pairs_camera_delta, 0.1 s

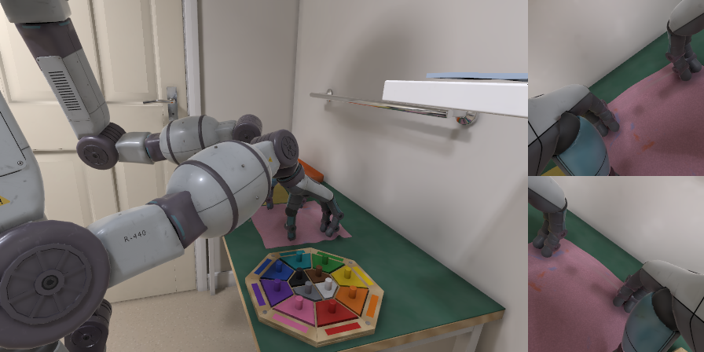R 117 139 762, -2 95 32, 94 -10 34, 78, tips 21 9 153, 30 106 155, 5 108 155. L 67 83 928, -2 95 32, -98 5 -22, 76, tips 21 -10 154, 30 -104 155, 6 -108 154. Base. Camera 1128, 3 -95 -31

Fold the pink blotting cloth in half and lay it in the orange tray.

R: position x=+1 y=+3 z=+1 grip=-17 thumb thumb_x=+1 thumb_y=+10 thumb_z=+0 index index_x=+0 index_y=-10 index_z=+0 middle middle_x=+0 middle_y=-11 middle_z=+0 | L: position x=+0 y=+3 z=+1 rotation rx=-0.1 ry=+0.0 rz=+0.0 grip=-38 thumb thumb_x=+2 thumb_y=-28 thumb_z=-3 index index_x=-1 index_y=+16 index_z=-1 middle middle_x=+0 middle_y=+11 middle_z=-1 | base forward=+0 left=+0 turn_left=+0.0
